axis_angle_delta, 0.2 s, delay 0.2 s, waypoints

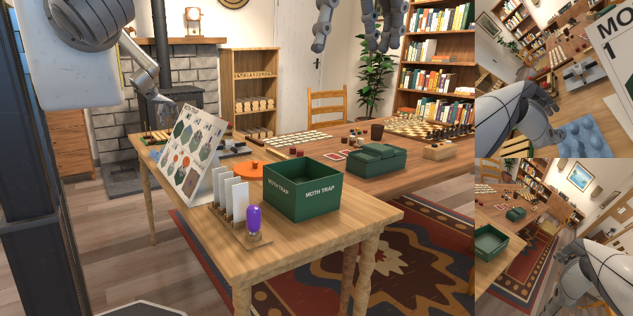R 405 -497 489, 0 0 -100, 100 0 0, 104, tips 9 -10 133, 25 112 135, 7 113 135, -11 113 131. L 368 544 155, 0 0 -100, -97 -26 0, 36, tips 14 -25 134, 26 -77 136, 7 -77 135, -11 -43 71. Base. Camera 53 -857 487, 40 85 -34, 90 -43 -2

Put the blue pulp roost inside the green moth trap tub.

right position: 0.0 -0.1 0.0; rotation: 0.27 -0.96 -0.01 0.1
left position: -1.2 0.3 -1.4; rotation: -0.04 -0.15 -0.99 0.5; gripper: 3.5; thumb: 0.0 -0.1 0.0; middle: 0.0 0.1 0.0; ring: 0.0 0.0 0.0
base: 0.0 0.0 0.0
